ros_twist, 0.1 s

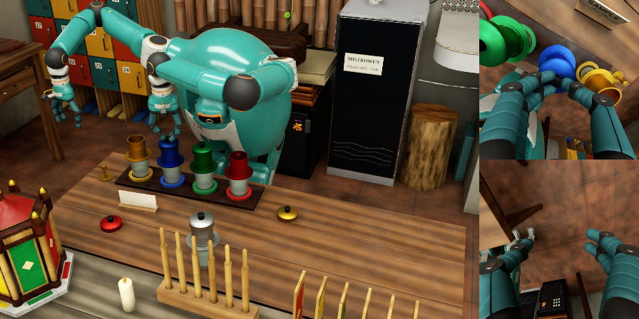R 309 -487 871, 1 0 -100, -11 -99 0, 78, tips 0 -48 146, 12 47 147, -12 47 147. L 344 -29 944, 0 -1 -100, 55 -83 1, 7, tips 0 11 146, 12 -14 146, -12 -12 147. Base. Camera 1423 823 1723, -74 -41 -54, -47 88 -2

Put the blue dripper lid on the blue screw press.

right_twist: {linear: {x: 0.000, y: 0.000, z: 0.000}, angular: {x: 0.00, y: 0.00, z: 0.00}}
right_gripper: {position: 0.078}
right_thumb: {thumb_x: 0.000, thumb_y: 0.000, thumb_z: 0.000}
right_index: {index_x: 0.000, index_y: 0.000, index_z: 0.000}
right_middle: {middle_x: 0.000, middle_y: 0.000, middle_z: 0.000}
left_twist: {linear: {x: 0.000, y: 0.000, z: 0.005}, angular: {x: 0.00, y: 0.00, z: 0.00}}
left_gripper: {position: 0.010}
left_thumb: {thumb_x: 0.000, thumb_y: 0.020, thumb_z: 0.003}
left_index: {index_x: 0.000, index_y: -0.022, index_z: 0.001}
left_middle: {middle_x: 0.000, middle_y: -0.022, middle_z: 0.001}
cmd_vel: {linear: {x: 0.000, y: 0.000}, angular: {z: 0.00}}
